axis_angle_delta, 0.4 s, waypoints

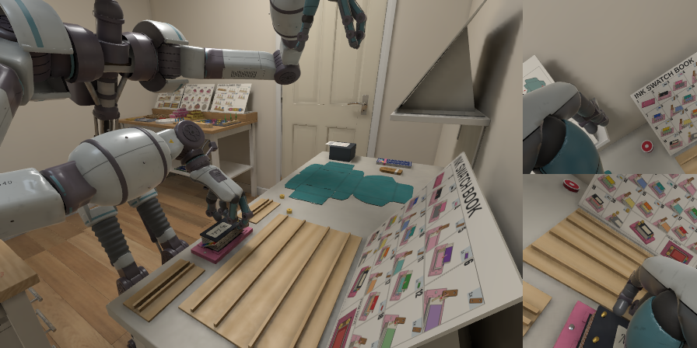R 506 -12 43, -2 1 -100, 100 -3 -2, 34, tips 21 21 139, 23 96 140, 9 56 78. L 660 240 496, 0 0 -100, -100 0 0, 119, tips 22 14 152, 30 -130 154, 6 -130 154. Base. Camera 906 -455 412, -51 78 -36, 84 54 -2

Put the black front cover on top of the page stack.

right position: 0.0 0.1 0.4; gripper: 3.5; thumb: -0.1 0.0 0.2; index: -0.1 0.1 0.3; middle: 0.0 -0.1 0.1
left position: 0.0 0.0 0.0
base: 0.0 0.0 0.0
